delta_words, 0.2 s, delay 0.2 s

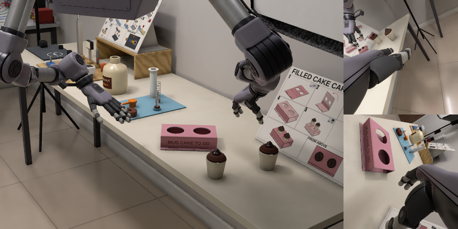R 284 619 1532, 32 90 29, -67 0 75, 80, tips 15 -1 125, 25 94 126, 5 94 125, -11 40 66, -27 38 59. L -231 667 1552, 4 100 -2, -91 5 41, 49, tips 69 -87 86, 31 -146 94, 5 -157 98, -21 -148 93, -45 -124 83. Base. Camera 759, 1 38 93, 100 -3 0

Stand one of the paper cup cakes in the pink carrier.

R right 0 tipaway 0 open 1t500500500i500500500m500500500r500501499l500500500 L right 0 tipaway 0t500500500i500499499m500500500r500500500l500499498 B405556461
